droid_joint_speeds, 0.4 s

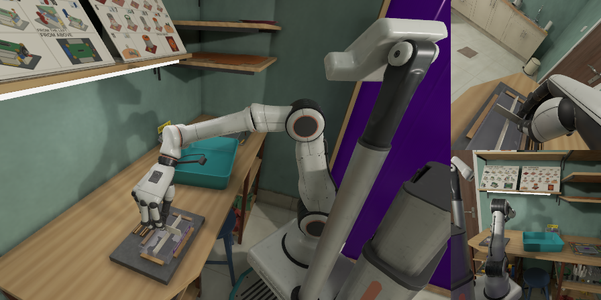R joints -40 12 100 23 81 -121, 342 449 81, -7 7 -100, -51 85 10, 0, tips 21 57 176, 34 75 178, 9 76 177, -14 61 79, -31 59 72. Torso joints 316. Base. Camera -177 585 652, 69 -52 -49, -58 -81 4

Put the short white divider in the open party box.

[-0.01, 0.07, -0.08, -0.06, 0.11, -0.10, 1.00, 0.000, 0.000, 0.000, 0.000, 0.000, 0.000, 0.000, 0.000, 0.000, 0.000, 0.000, 0.000, 0.000, 0.000, 0.000, 0.000, 0.000, 0.000, 0.000]
